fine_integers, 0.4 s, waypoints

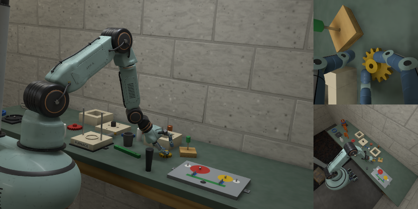R 542 -196 36, 54 -44 -72, -56 45 -70, 33, tips 0 -28 146, 20 12 147, -20 11 147. Base. Camera -798 -892 606, 84 49 -23, 51 -86 7
54204,-19587,3614,-11378,23875,-9718,3327,0,-2844,14644,1974,1154,14670,-1964,1119,14671,0,0,0

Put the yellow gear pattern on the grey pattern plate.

54202,-19576,3618,-11381,23873,-9718,1515,0,-2852,14643,1272,733,14615,-1264,808,14615,2,-3,0
